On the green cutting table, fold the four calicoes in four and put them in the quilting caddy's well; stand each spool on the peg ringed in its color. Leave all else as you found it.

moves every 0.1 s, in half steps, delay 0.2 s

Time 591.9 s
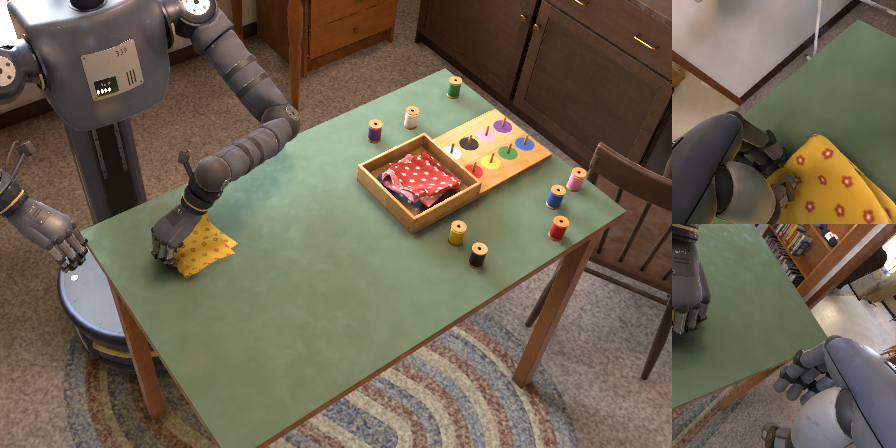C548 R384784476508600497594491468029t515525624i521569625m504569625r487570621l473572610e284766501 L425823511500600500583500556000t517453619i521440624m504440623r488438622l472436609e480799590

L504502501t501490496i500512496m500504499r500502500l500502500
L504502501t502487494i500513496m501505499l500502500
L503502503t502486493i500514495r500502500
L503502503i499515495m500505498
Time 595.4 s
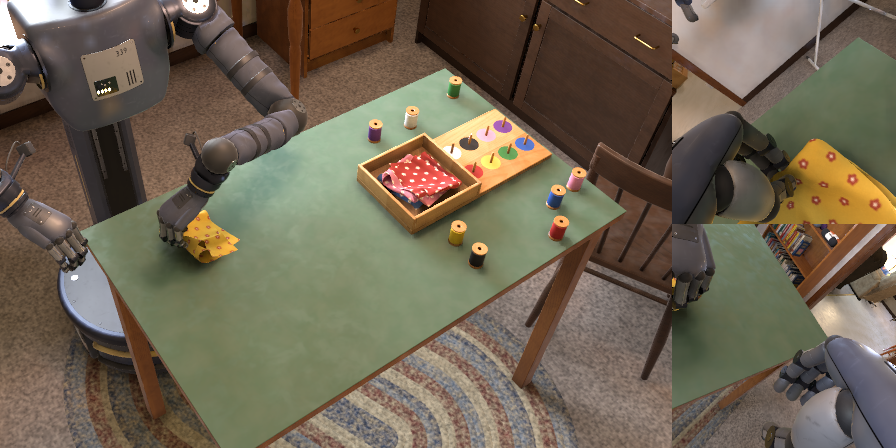C548 R384784476508600497594491468029t515525624i521569625m504569625r487570621l473572610e284766501 L429813514500600500583500556000t515452621i519440626m503444625r488449622l473447609e484795590

L512468508501494498500
L513466511500494500500
L513466511500494500500
L515466512503494499500
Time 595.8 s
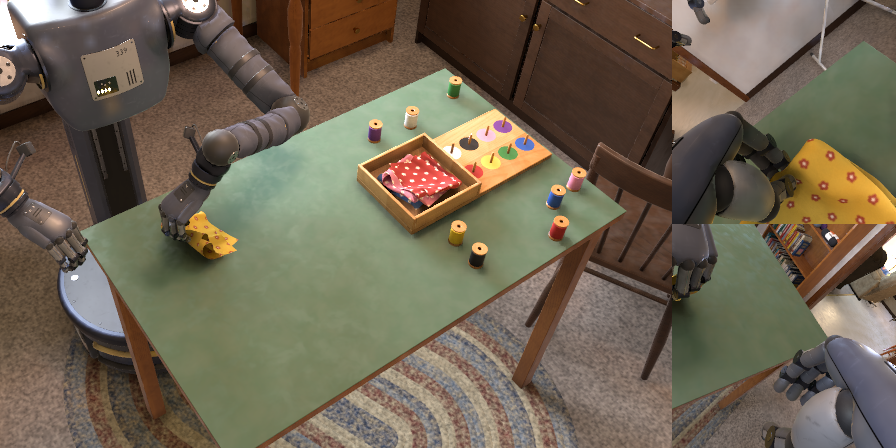C548 R384784476508600497594491468029t515525624i521569625m504569625r487570621l473572610e284766501 L431808515501600501580499559000t515452621i519440626m503444625r488449622l473447609e485792591

L517466512503494499500
L517468512501494498500
L519468513501494498500
L520470515500494500500
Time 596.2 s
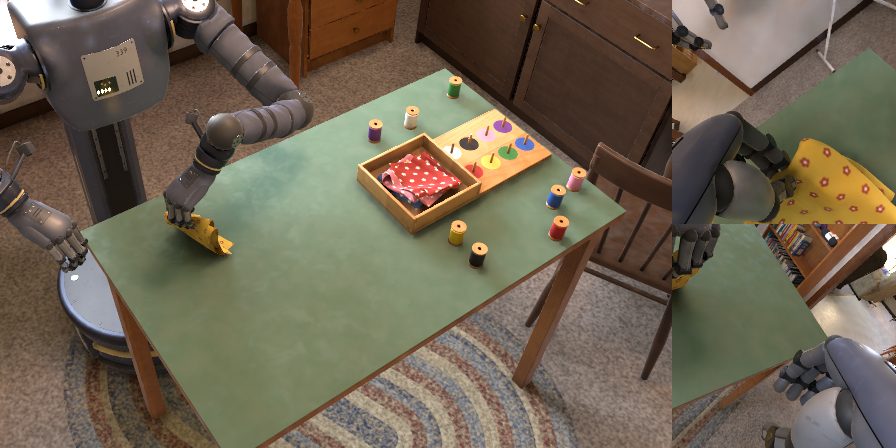C548 R384784476508600497594491468029t515525624i521569625m504569625r487570621l473572610e284766501 L434800518501600501578498563000t515452621i519440626m503444625r488449622l473447609e488789591

L520470515500494500500
L523472514501494498500
L522472516503494499500
L524474517502494501500
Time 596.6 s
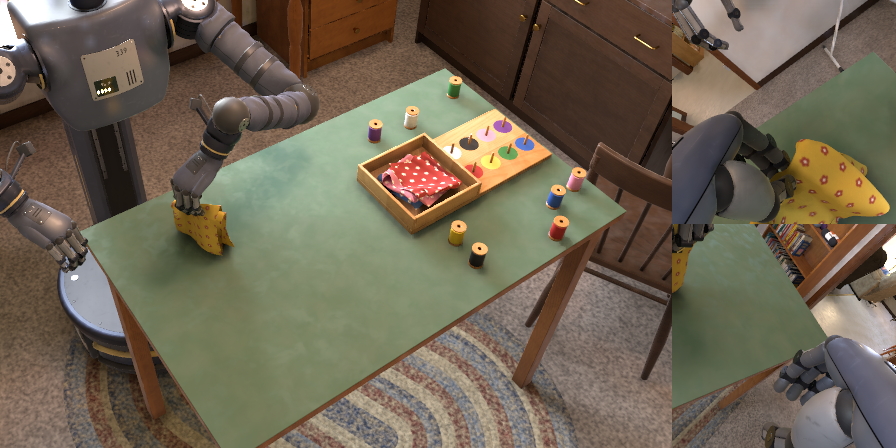C548 R384784476508600497594491468029t515525624i521569625m504569625r487570621l473572610e284766501 L438793521502600501575498567000t515452621i519440626m503444625r488449622l473447609e491786593

L524474517500492500500
L519480513501492498500
L512488508501494498500
L505496504
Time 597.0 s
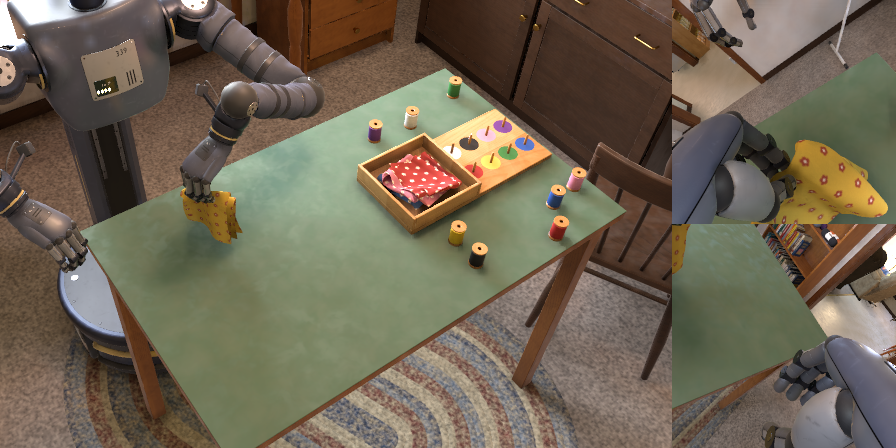C548 R384784476508600497594491468029t515525624i521569625m504569625r487570621l473572610e284766501 L443787524502600502571497570000t515452621i519440626m503444625r488449622l473447609e494782595

hold
hold
hold
hold
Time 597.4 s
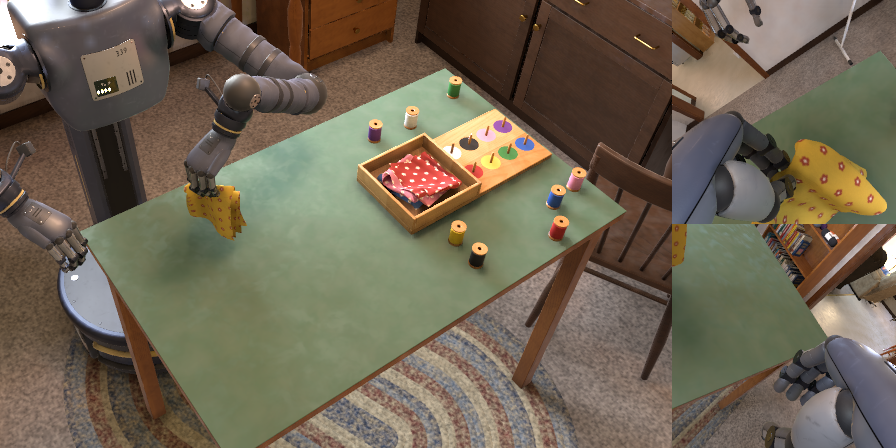C548 R384784476508600497594491468029t515525624i521569625m504569625r487570621l473572610e284766501 L444785525503600502569497572000t515452621i519440626m503444625r488449622l473447609e495781596

hold
hold
hold
hold
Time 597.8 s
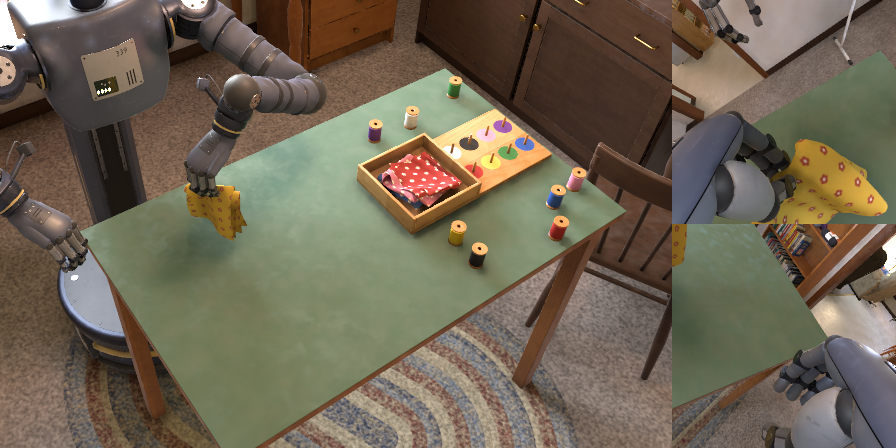C548 R384784476508600497594491468029t515525624i521569625m504569625r487570621l473572610e284766501 L444785525503600502569496572000t515452621i519440626m503444625r488449622l473447609e495781596

hold
hold
hold
hold
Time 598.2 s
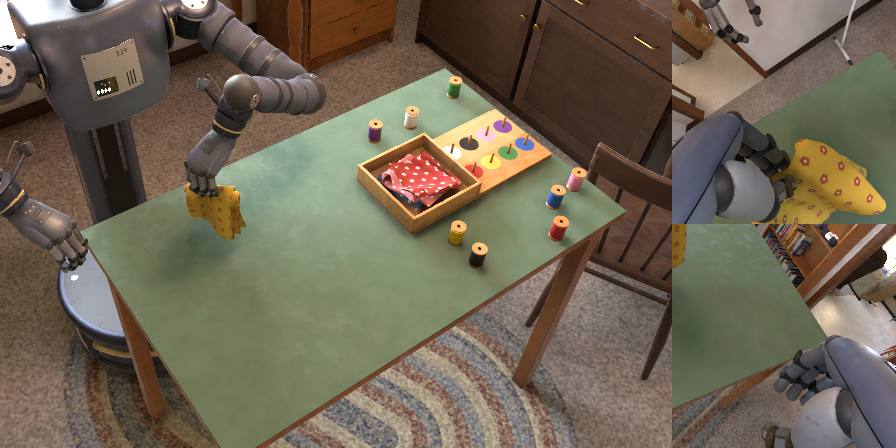C548 R384784476508600497594491468029t515525624i521569625m504569625r487570621l473572610e284766501 L444785525503600502569496572000t515452621i519440626m503444625r488449622l473447609e495781596

hold
L505498504500490500500
L512494508500482500500
L519490513500478500500
L524488517502478501500
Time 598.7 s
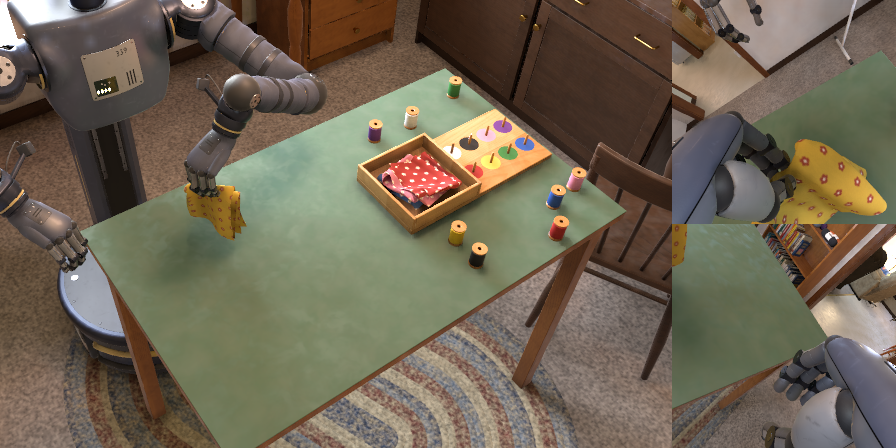C548 R384784476508600497594491468029t515525624i521569625m504569625r487570621l473572610e284766501 L444785525503600502569496572000t515452621i519440626m503444625r488449622l473447609e495781597

L529486520502478501500
L536484523500478500500
L543482528500478500500
L550484534502478501500
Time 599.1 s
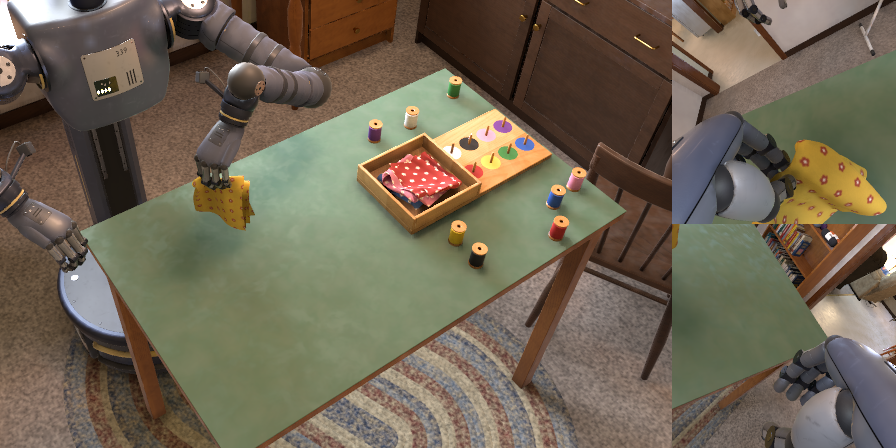C548 R384784476508600497594491468029t515525624i521569625m504569625r487570621l473572610e284766501 L449783528502600504556496583000t515452621i519440626m503444625r488449622l473447609e498780601

L552486535503478499500
L552488533501478498500
L552488533500478500500
L554490533502478501500
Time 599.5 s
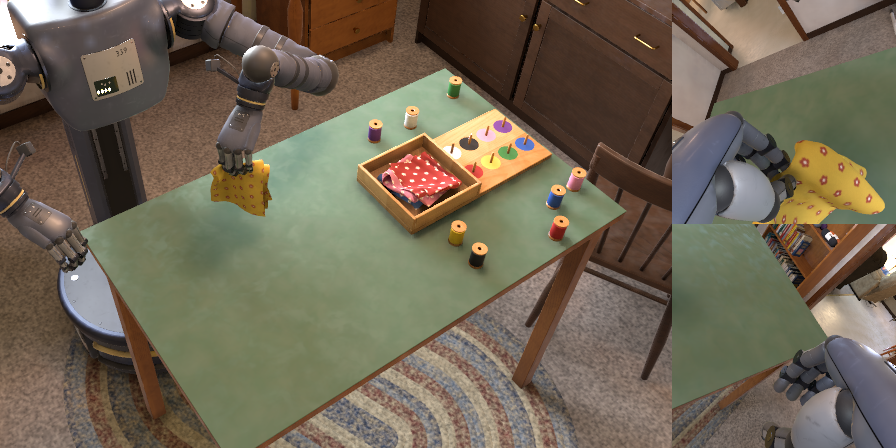C548 R384784476508600497594491468029t515525624i521569625m504569625r487570621l473572610e284766501 L460778536501600504540496592000t516452621i519440626m503444625r488449622l473447609e502777610

L553492535502478501500
L552494535500478500500
L552494535501478498500
L554494533503478499500
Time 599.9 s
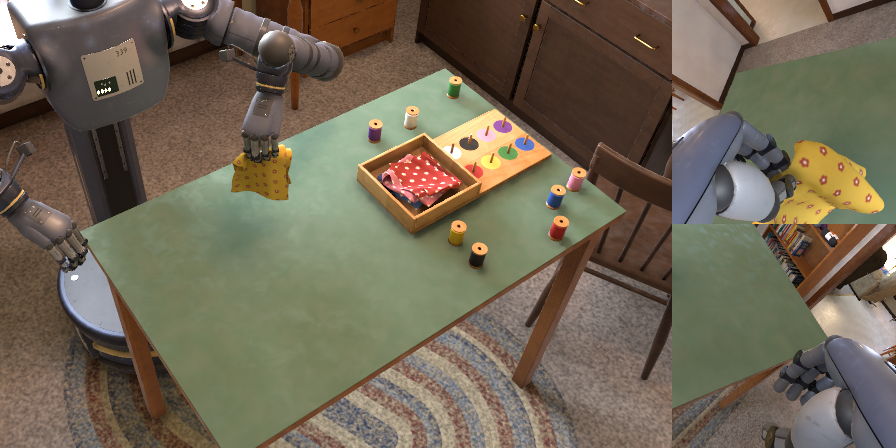C548 R384784476508600497594491468029t515525624i521569625m504569625r487570621l473572610e284766501 L470776542500600505527495596000t516452621i519440626m503444625r488449622l473447609e505775621

L554494533502478501500
L554496533500478500500
L553498535501478498500
L553498535501478498500
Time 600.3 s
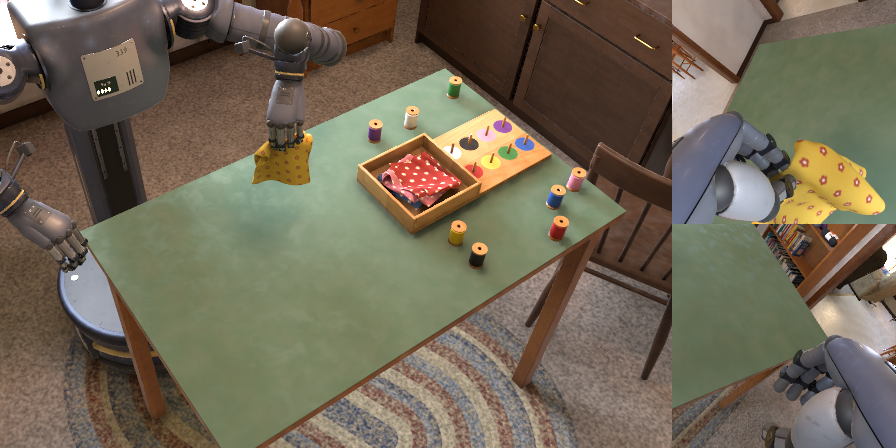C548 R384784476508600497594491468029t515525624i521569625m504569625r487570621l473572610e284766501 L482774550499600505508495600000t516452621i519440626m503444625r488449622l473447609e506773632

L554498533500478500500
L554498533502478501500
L554498533503478499500
L554500533501478498500
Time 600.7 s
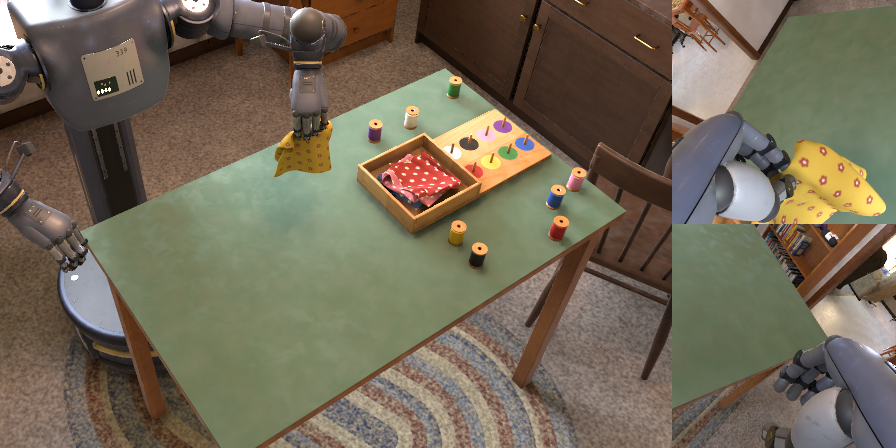C548 R384784476508600497594491468029t515525624i521569625m504569625r487570621l473572610e284766501 L492773557499600505494495600000t516452621i519440626m503444625r488449622l473447609e506770643

L553500535500478500500
L553500535500478500500
L554500533500478500500
L554502533501478498500
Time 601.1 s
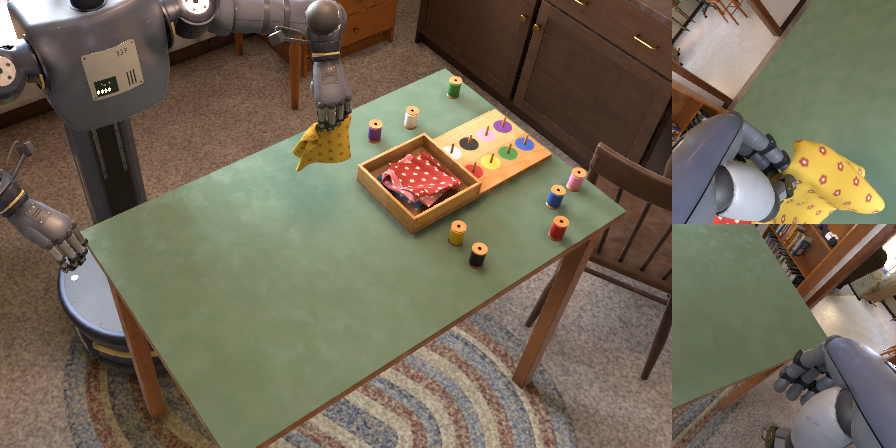C548 R384784476508600497594491468029t515525624i521569625m504569625r487570621l473572610e284766501 L505773565498600506476494597000t516452621i519440626m503444625r488449622l473447609e504766653

L554500533501478498500
L554502533502478501500
L554502533502478501500
L554504533501478498500
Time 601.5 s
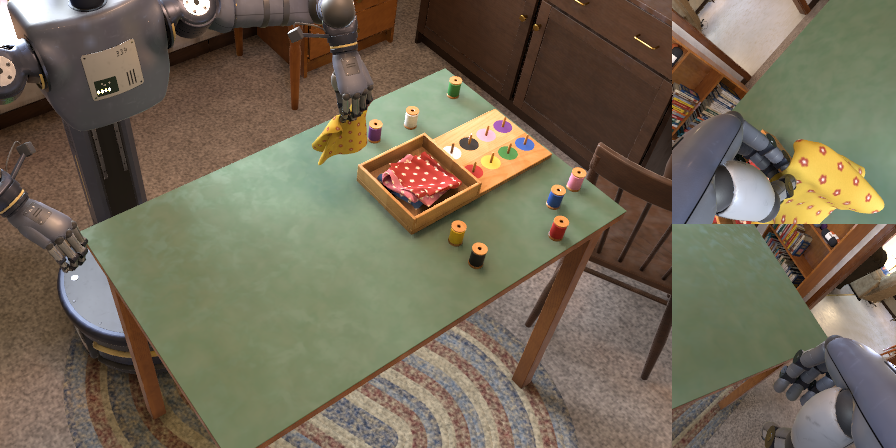C548 R384784476508600497594491468029t515525624i521569625m504569625r487570621l473572610e284766501 L517772572498600506461494592000t516452621i519440626m503444625r488449622l473447609e502763661

L554504533501476498500
L554504533500478500500
L552504528500488500500
L547504524
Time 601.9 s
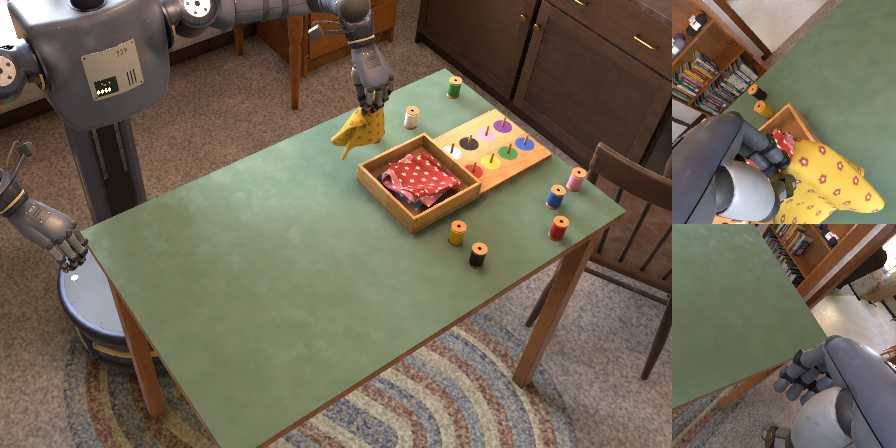C548 R384784476508600497594491468029t515525624i521569625m504569625r487570621l473572610e284766501 L528772579496600506446493584000t516452621i519440626m503444625r488449622l473447609e500759667

L538506519
L531508515
L522508510
L516508503
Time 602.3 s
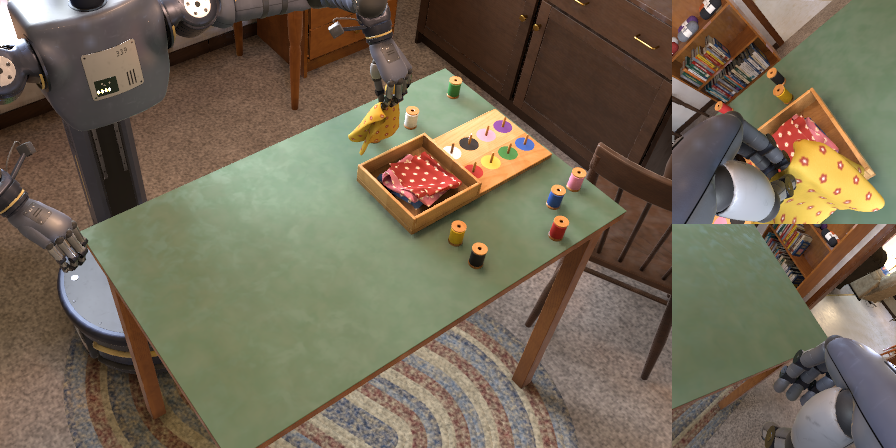C548 R384784476508600497594491468029t515525624i521569625m504569625r487570621l473572610e284766501 L538773585496600506441493581000t516452621i519440626m503444625r488449622l473447609e499757669

L508506501
hold
hold
hold
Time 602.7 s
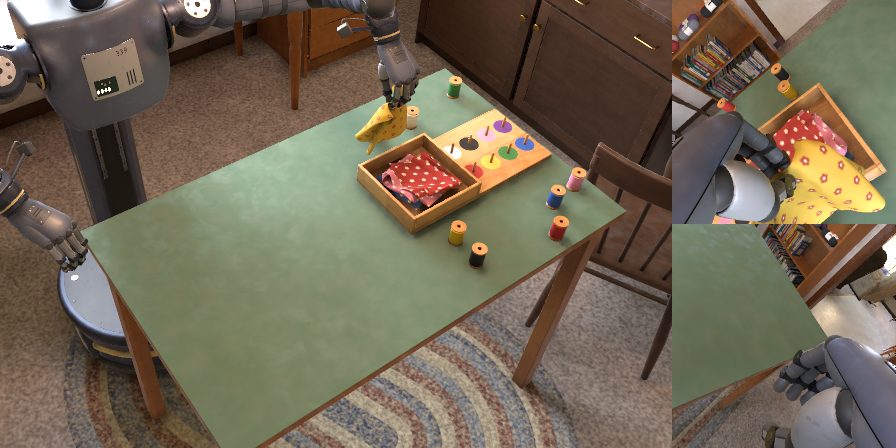C548 R384784476508600497594491468029t515525624i521569625m504569625r487570621l473572610e284766501 L542774586496600506442493581000t516452621i519440626m503444625r488449622l473447609e499757669

hold
hold
L503512497502498501500
L504522493
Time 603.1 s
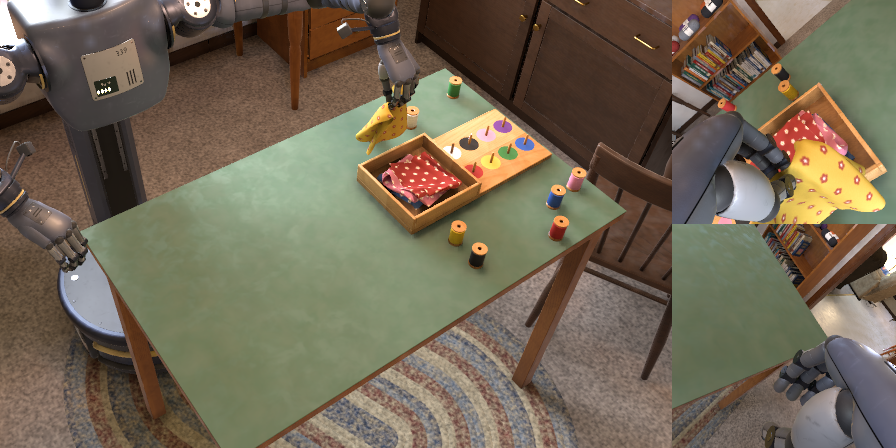C548 R384784476508600497594491468029t515525624i521569625m504569625r487570621l473572610e284766501 L542774586496600506441493581000t516452621i519440626m503444625r488449622l473447609e499757669

L508528488501498503500
L511532487
L512536485502500501500
L513540481504500501500
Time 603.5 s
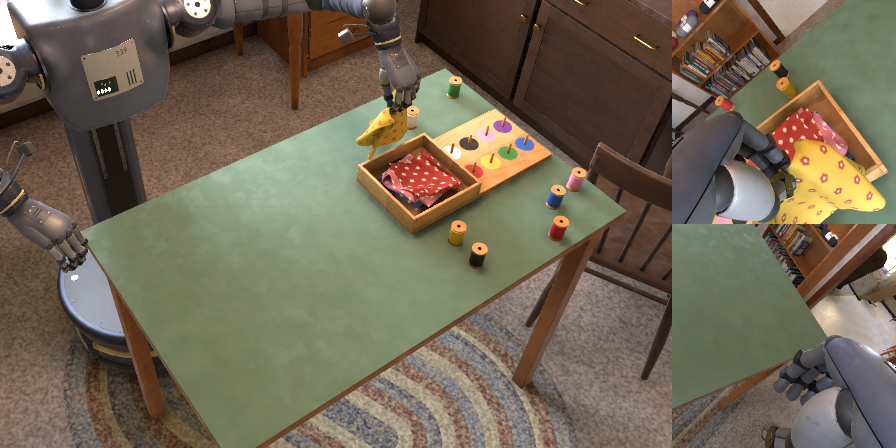C548 R384784476508600497594491468029t515525624i521569625m504569625r487570621l473572610e284766501 L543777585496600507441492580000t516452621i519440626m503444625r488449622l473447609e500759667

L515540475504500501500
L520540473504500501500e510524465
L523538470503500503500e513520456
L524534466503500503500
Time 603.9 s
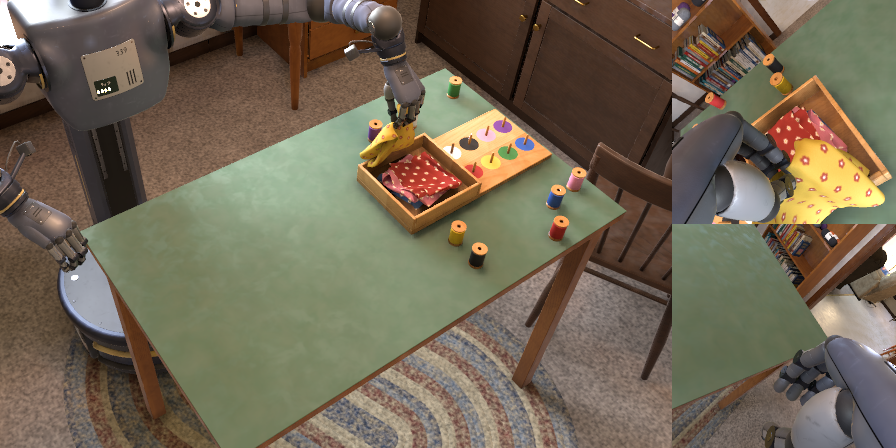C548 R384784476508600497594491468029t515525624i521569625m504569625r487570621l473572610e284766501 L545784581494599508441489580000t516452621i519440626m503444625r488449622l473447609e502764662

L525534464504500501500
L526534462504500501500
L528532463504500501500
L525528464504500501500
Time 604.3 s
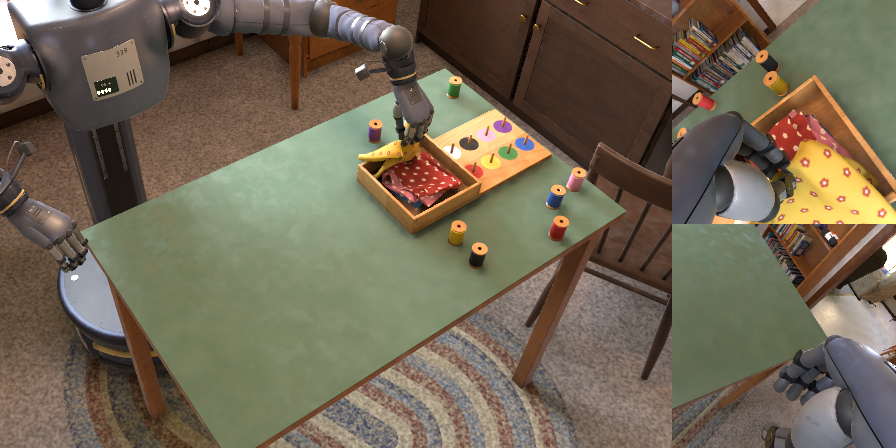C548 R384784476508600497594491468029t515525624i521569625m504569625r487570621l473572610e284766501 L551792574491599511441486580000t516452621i519440626m503444625r488449622l473447609e504769652

L516518478
hold
hold
hold
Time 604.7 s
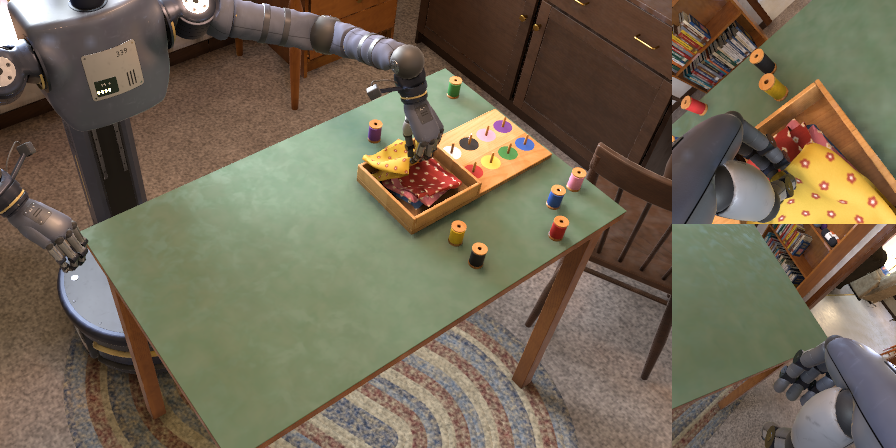C548 R385784476508600497594491468029t515525624i521569625m504569625r487570621l473572610e284766501 L556798567490598514442483579000t516452621i519440626m503444625r488449622l473447609e505772642

L500502500
hold
L501502498
hold
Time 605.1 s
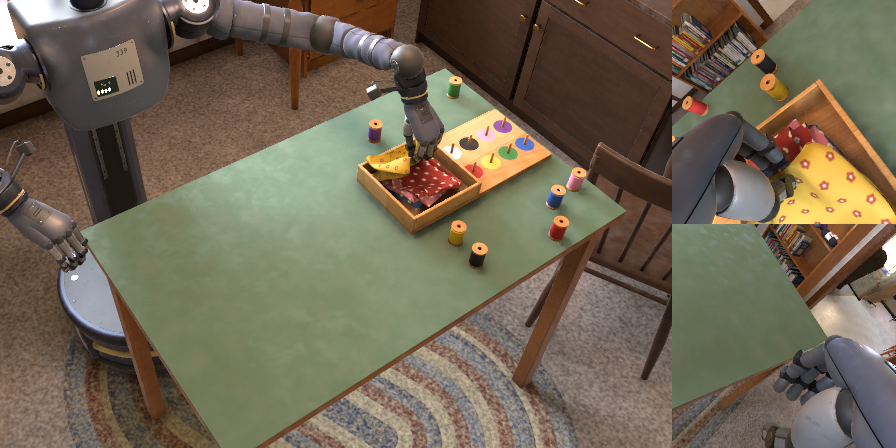C548 R384784476508600497594491468029t515525624i521569625m504569625r487570621l473572610e284766501 L556797567490599514441483579000t516452621i519440626m503444625r488449622l473447609e505772642

L500502500
hold
hold
L510514484501500503500
L520524471503500503500
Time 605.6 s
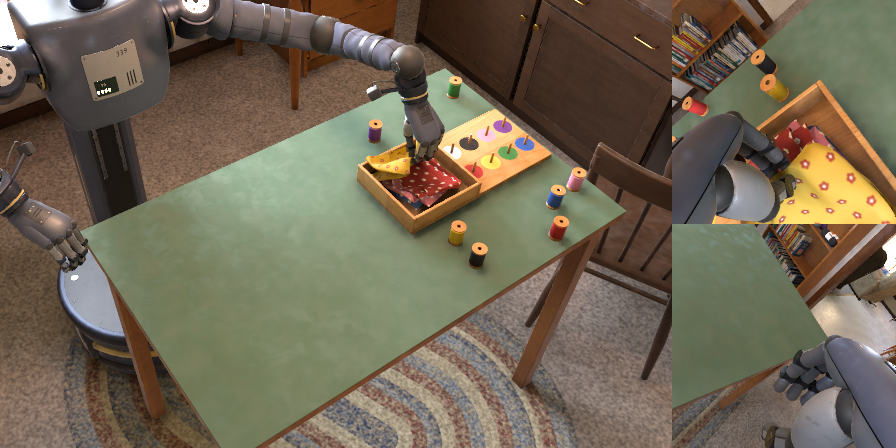C548 R384784476508600497594491468029t515525624i521569625m504569625r487570621l473572610e284766501 L556798567490599514441483579000t516452621i519440626m503444625r488449622l473447609e505772642

L524530462505500504500
L525526464505500504500
L524524468
L521522469
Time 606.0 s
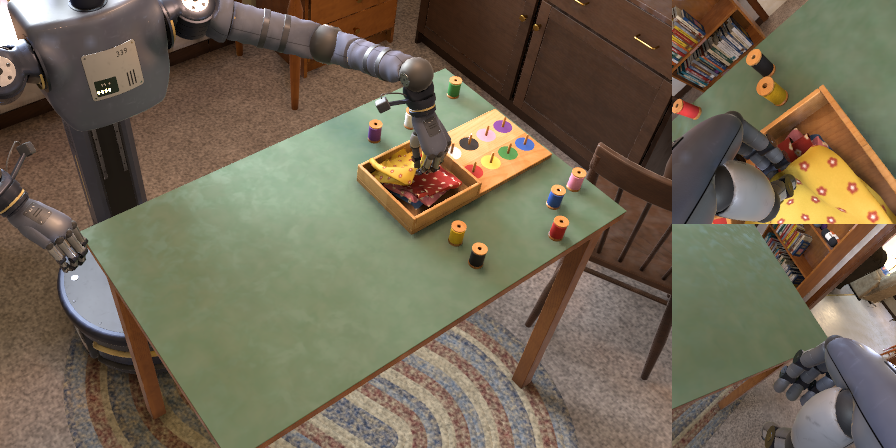C548 R384784476508600497594491468029t515525624i521569625m504569625r487570621l473572610e284766501 L560802561487598516442479579000t516452621i519440626m503444625r488449622l473447609e506773634

L520522471
L520520473
L517518476
L513516479
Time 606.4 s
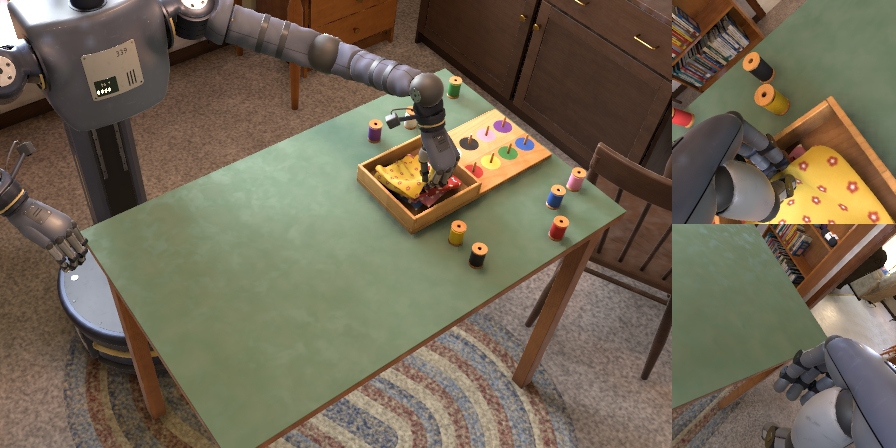C548 R384784476508600497594491468029t515525624i521569625m504569625r487570621l473572610e284766501 L565806554486598517442478579000t516452621i519440626m503444625r488449622l473447609e506772623

L511512487
L507510492
L503506497
hold
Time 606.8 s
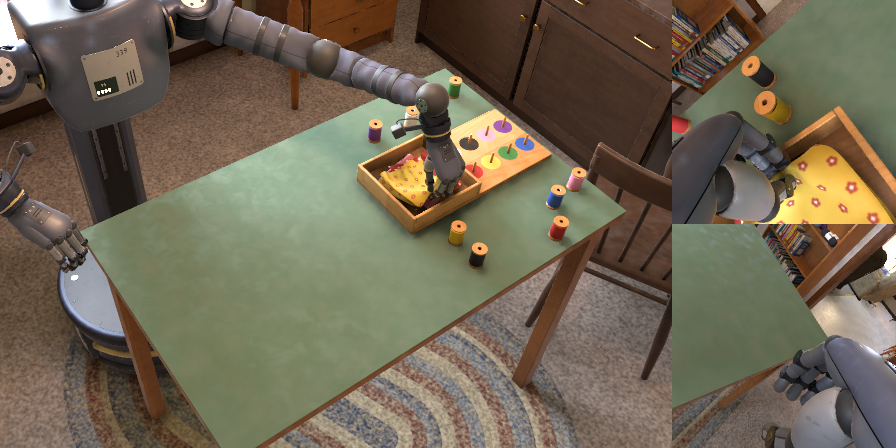C548 R384784476508600497594491468029t515525624i521569625m504569625r487570621l473572610e284766501 L568809551487598517442478579000t516452621i519440626m503444625r488449622l473447609e505771616

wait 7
Lt503483492i501518493m501507497r500499500l499499500
L499504502t501498498i501509496m501500498r500493500l499493501
Lt499514503i501498499m500492500r500490500l500491500
Lt498520503i500494499m500490500r500486500l500490500
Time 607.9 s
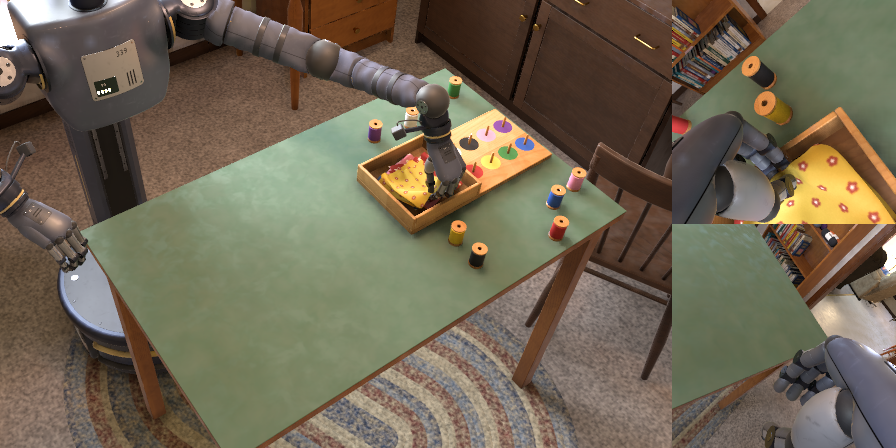C548 R384784476508600497594491468029t515525624i521569625m504569625r487570621l473572610e284766501 L568810550487598517442479579000t516452621i520440626m504444625r488449622l472446609e505771615

Lt499520503i500491500m500491501l500493500
Lt500511501i500495500m500496500l500493500
L502496501498500499500t500503500
L504492501497500497500
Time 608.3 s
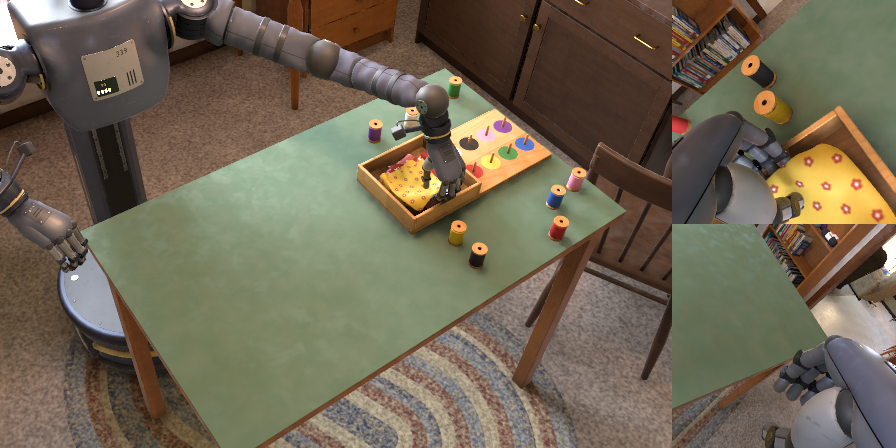C548 R384784476508600497594491468029t515525624i521569625m504569625r487570621l473572610e284766501 L568810551487598517442479579023t515472624i521434625m504434625r488434622l472435609e505771616

L508488501493500496500t500499500
L511486499493500496500
L513482500492500493500
L513478500490500492500
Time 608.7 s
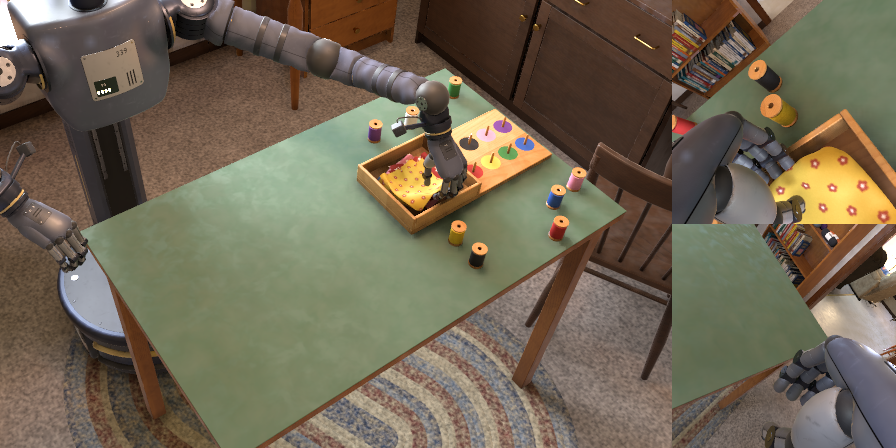C548 R384784476508600497594491468029t515525624i521569625m504569625r487570621l473572610e284766501 L569808550489598515442482579024t515473624i521434625m504434625r488433622l472431609e505771617

L512474502488500492500
L509470503488500492500
L506466506490500492500
L504466508491500495500
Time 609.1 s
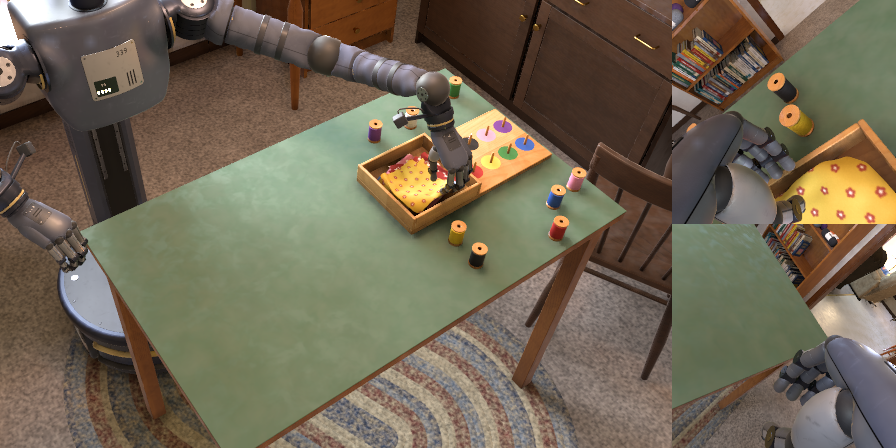C548 R384784476508600497594491468029t515525624i521569625m504569625r487570621l473572610e284766501 L572802550495600506441492580024t515473624i521434625m504434625r488433622l472431609e506771620

L501480504
L499494502498500499500
hold
hold
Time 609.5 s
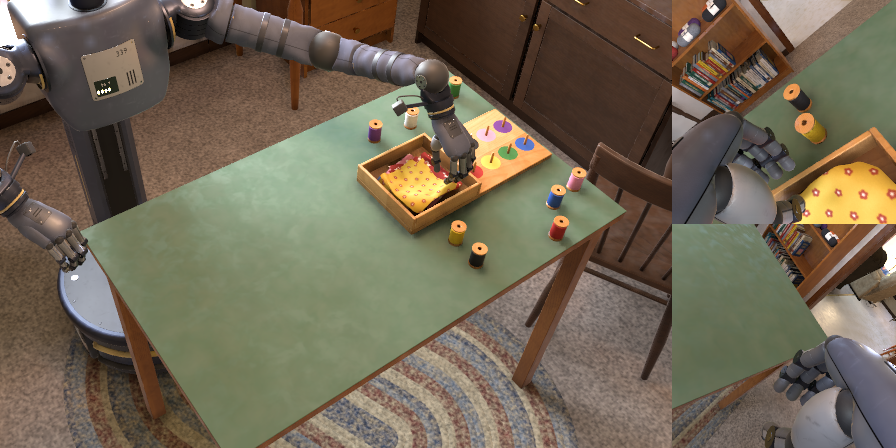C548 R384784476508600497594491468029t515525624i521569625m504569625r487570621l473572610e284766501 L573796551498600502441498580024t515473624i521434625m504434625r488433622l472431609e506771624

L493498502500504500500t500505500i500495500m500495500r500495500l500495500
L484490503500506500500t500513500i500487500m500487500r500490500l501489500
L473484504500506500500t500517500i500483500m500485500r500484500l500483500
L465482503500506500500m500488500r500488500
L453480503500506500500r500492500
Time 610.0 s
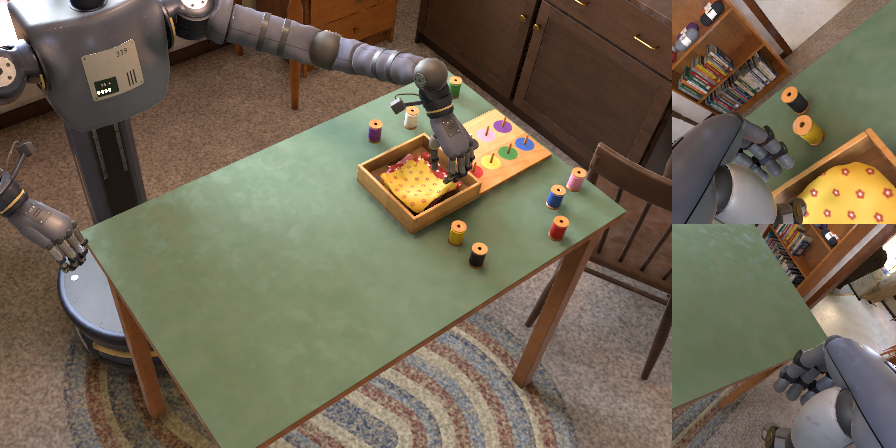C548 R384784476508600497594491468029t515525624i521569625m504569625r487570621l473572610e284766501 L572796551498600501442498582029t515475624i521431625m504431625r488431622l472428609e506771625

L442480503500508500500m500497500
L433482504500508500500e500498542
L427484504500506500500
L425488504499506502500
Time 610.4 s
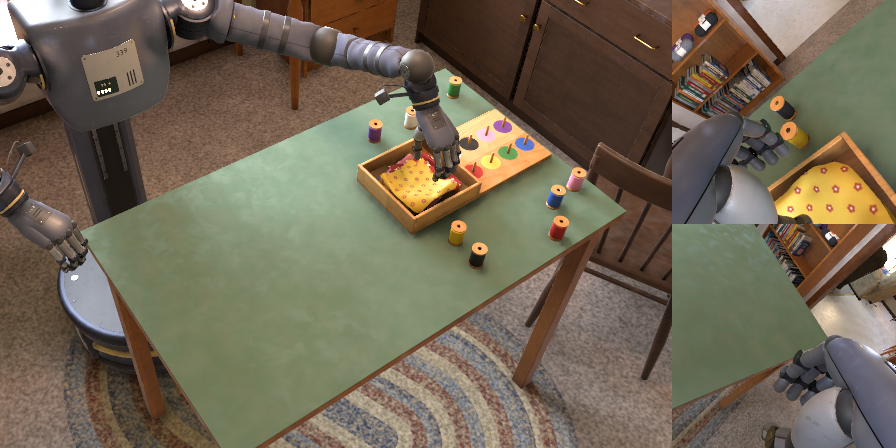C548 R384784476508600497594491468029t515525624i521569625m504569625r487570621l473572610e284766501 L562791552499600501447499585059t515490624i521416625m504416625r488416622l472413609e506772631

L423490501499508502500
L425492502499508502500
L423492501500506500500
L423494501500506500500
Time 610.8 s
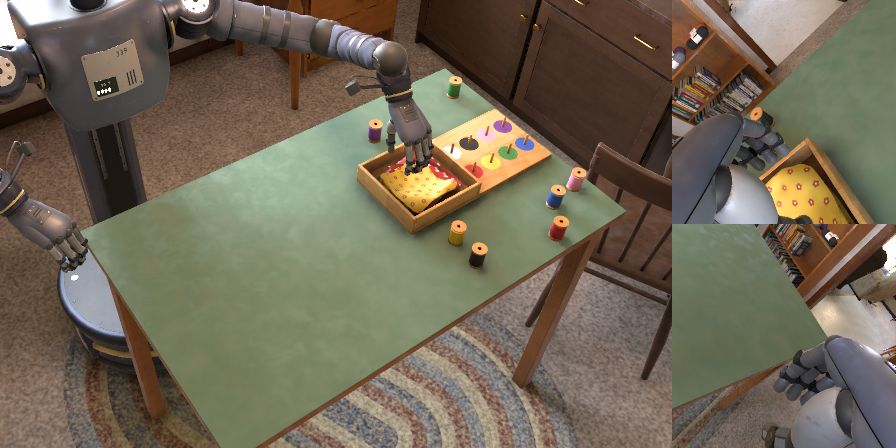C548 R384784476508600497594491468029t515525624i521569625m504569625r487570621l473572610e284767501 L546787552500600501451499587060t515491624i521416625m504416625r488416622l472413609e506773640

L424496499499508502500
L424498499499508502500
L425498497500506500500
L425498497500506500500
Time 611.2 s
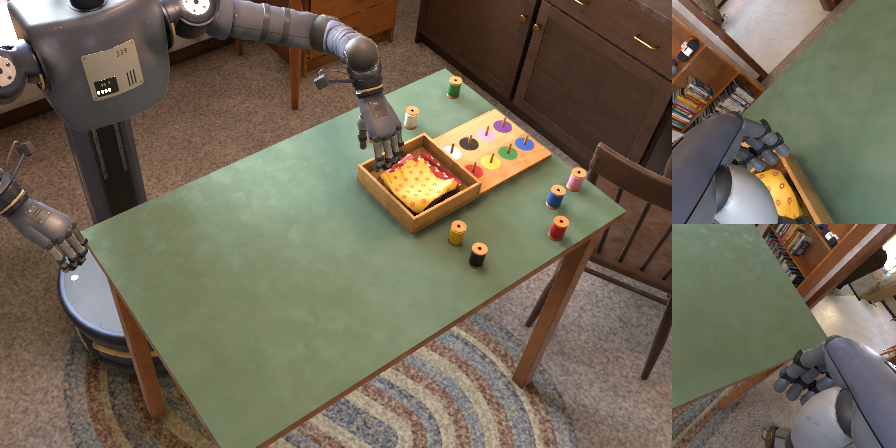C548 R384784476508600497594491468029t515525624i521569625m504569625r487570621l473572610e284767501 L529786552500600501455500589060t515491624i521416625m504416625r488416622l472413609e505773644

L423500497501508503500
L423500497501508503500
L424502495500506500500
L424502493500506500500
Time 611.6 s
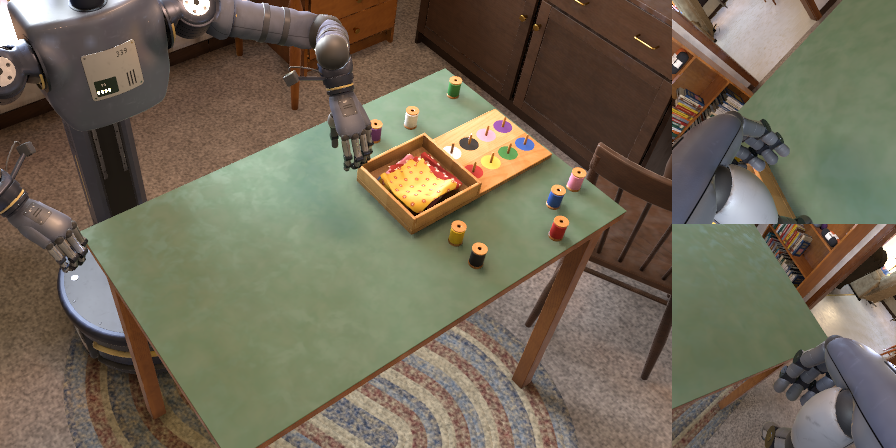C548 R384784476508600497594491468029t515525624i521569625m504569625r487570621l473572610e284767501 L513785552500600501460500592060t515491624i521416625m504416625r488416622l472413609e504774645

L425504491500508500500
L429504491500508500500
L434504490499506502500
L444502489499506502500
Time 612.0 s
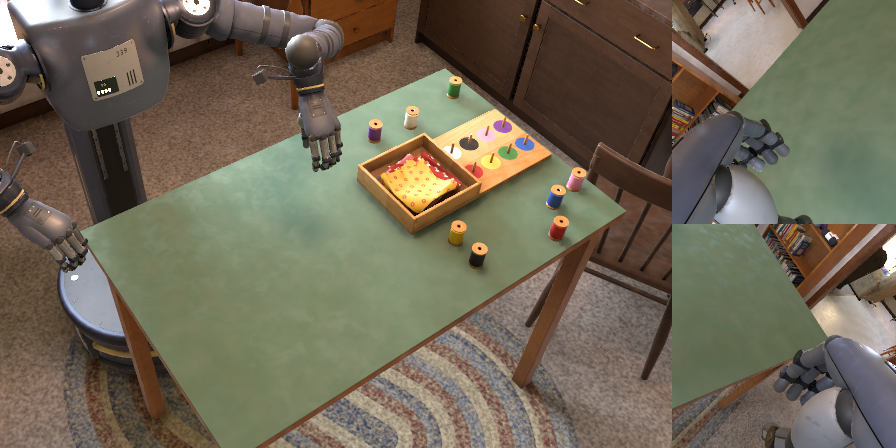C548 R384784476508600497594491468029t515525624i521569625m504569625r487570621l473572610e284766501 L497785550500600501464500593060t515491624i521416625m504416625r488416622l472413609e504776642

L453504490500508500500
L465504492500508500500
L477504494500506500500
L489502496
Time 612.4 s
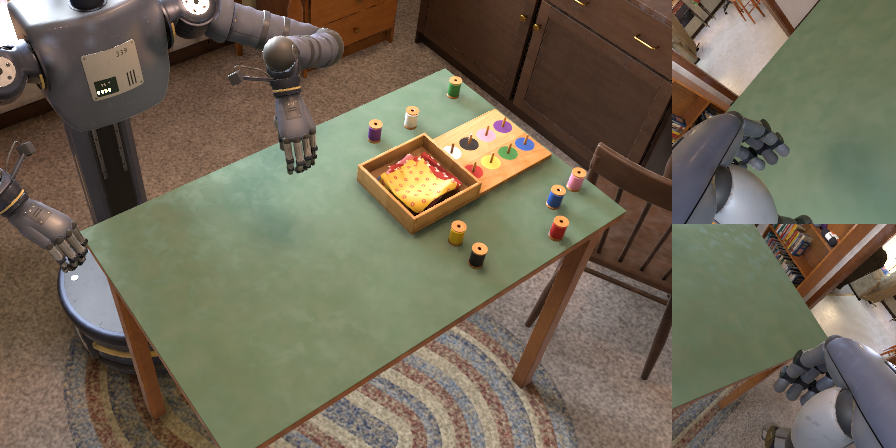C548 R384784476508600497594491468029t515525624i521569625m504569625r487570621l473572610e284766501 L485785548500600500469500595060t515491624i521416625m504416625r488416622l472413609e504778636

L496502499
hold
hold
Lt500501500i500499500
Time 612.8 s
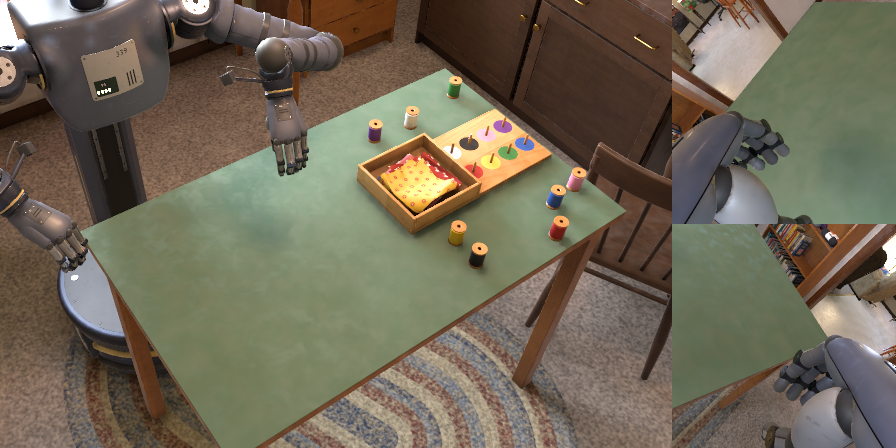C548 R384784476508600497594491468029t515525624i521569625m504569625r487570621l473572610e284766501 L481786547500600500472500596060t515491624i521416625m504416625r488416622l472413609e504778634

Lt500505501i501493502m500496501r500506498l500501500
Lt500513501i502488501m501489501r500524489l503518500
Lt500518499i503483499m502483500r502542467l506541486
Lt500516498i502489499m502483500r503536453l506545462
Lt500509498i501493499m502489499r502516461l503526454
Li500496499r501503478
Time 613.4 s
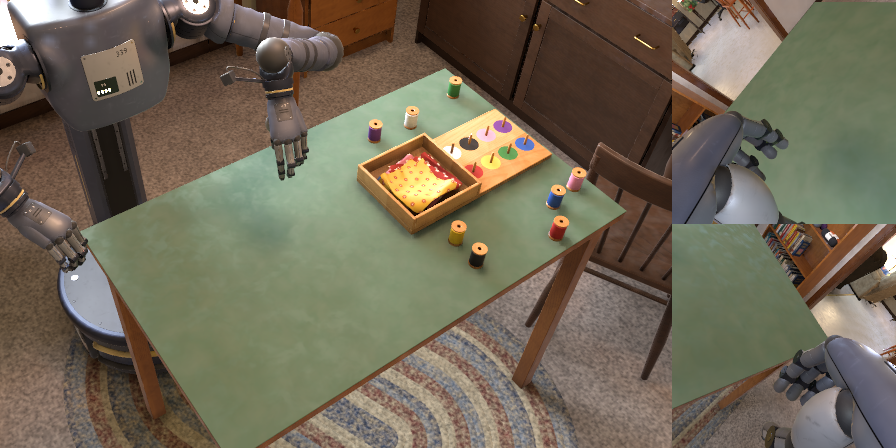C548 R384784476508600497594491468029t515525624i521569625m504569625r487570621l473572610e284766501 L481786547500600500472500596084t515503625i523403626m505405626r488443608l475435608e504778634

Ll500498488
Lr500500496l501499495
B500500501
B500500506
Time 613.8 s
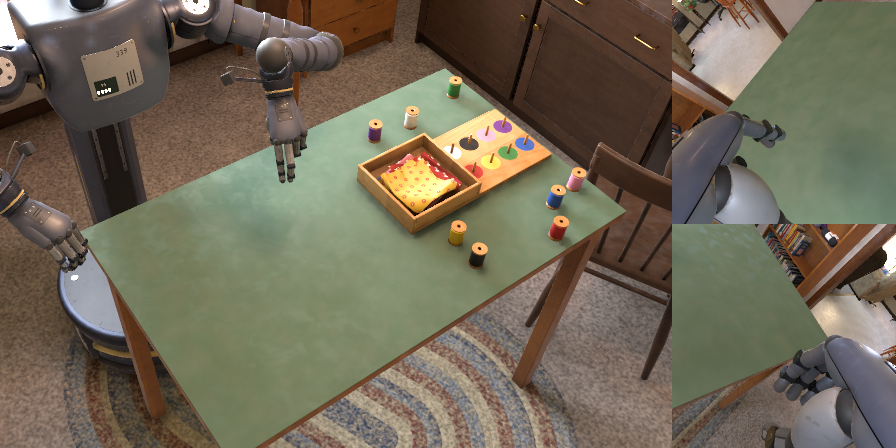C548 R384784476508600497594491468029t515525624i521569625m504569625r487570621l473572610e284766501 L481786547500600500472500596096t515512623i524395625m507394625r490460569l478461563e504778634

B500500513
B500500520
R502502501 L501502503 B500500527
B500500533
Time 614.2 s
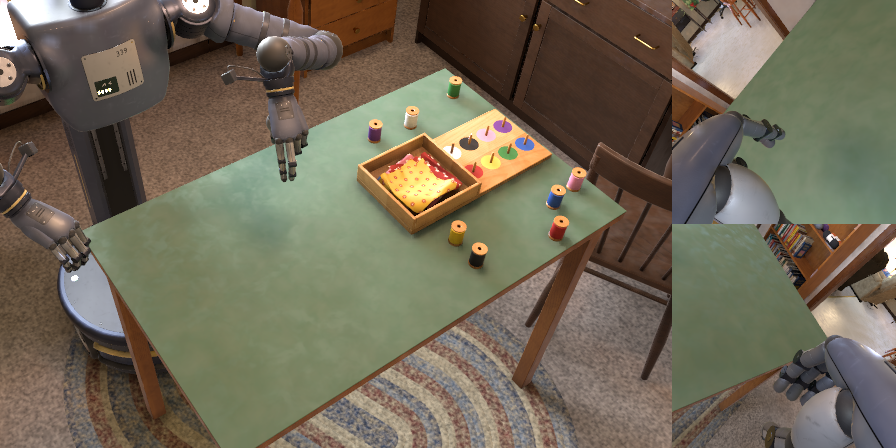C548 R387784476508600497595491470029t515525624i521569625m504569625r487570621l473572610e286766500 L482785549500600500470500595096t515512623i524394624m507394625r490460566l479461559e504778636

R502502501 B500500539
B500500545
B500500551
B500500556
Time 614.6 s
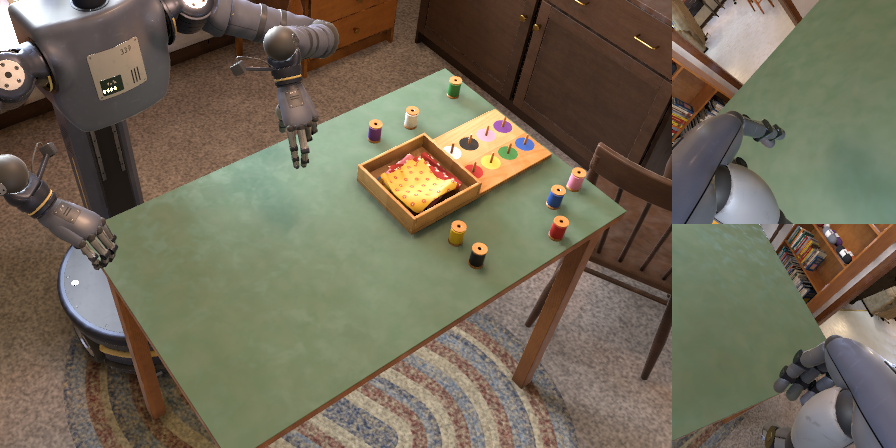C548 R397784478509600498597491477029t515525624i521569625m504569625r487570621l473572610e297767492 L487785558500600500463500593096t515512623i524394624m507394625r490460566l479461559e501778648

L501502503 B500500561
B500500566
R501502503 B500500570
B500500574
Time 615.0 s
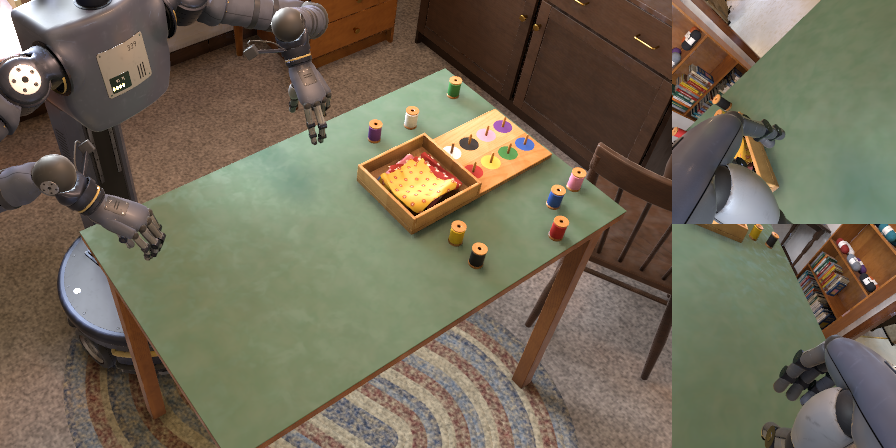C548 R421784485509600499599491495029t515525624i521569625m504569625r487570621l473572610e318767482 L495785580500600500447500585096t515512623i524394624m507394625r490460566l479461559e493778669

B500500577
B500500580
B500500582
L499502502 B500500585
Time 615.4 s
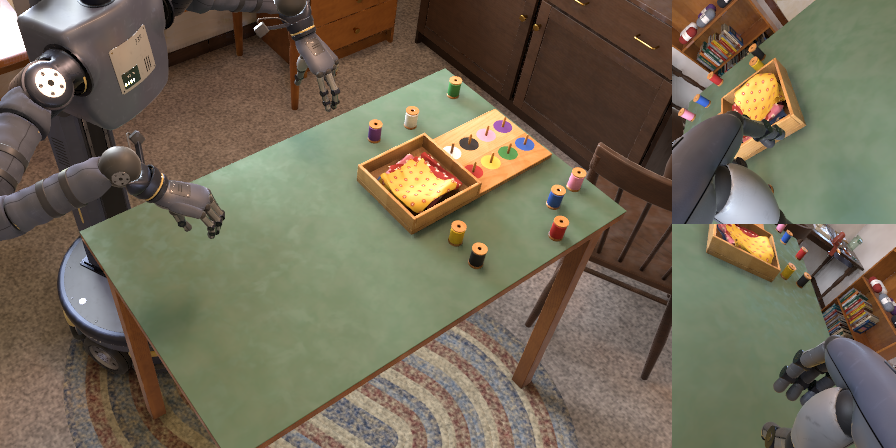C548 R447784499509600501598491516029t515525624i521569625m504569625r487570621l473572610e347767474 L499785607500600500430500571096t515512623i524394624m507394625r490460566l479461559e478778695

B500500586
B500500587
B500500587
B500500587
